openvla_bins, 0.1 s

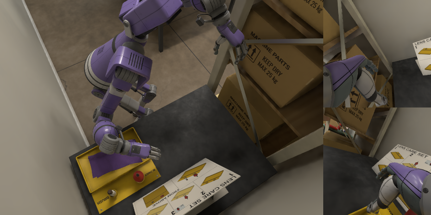R -55 214 1046, 36 34 87, 91 7 -40, 76, tips 14 1 125, 21 92 126, 4 92 125, -12 93 122. L 256 -202 844, 4 54 84, -82 -46 33, 74, tips 15 -2 124, 21 -92 126, 4 -92 125, -13 -92 122. Base. Camera 1110, -1 -45 -90

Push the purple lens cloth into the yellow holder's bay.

133 115 118 129 124 130 200 128 128 128 128 128 128 128 128 128 128 128 128 128 128 128 128 128 128 197 128 128 128 128 128 128 128 128 128 128 128 128 128 128 128
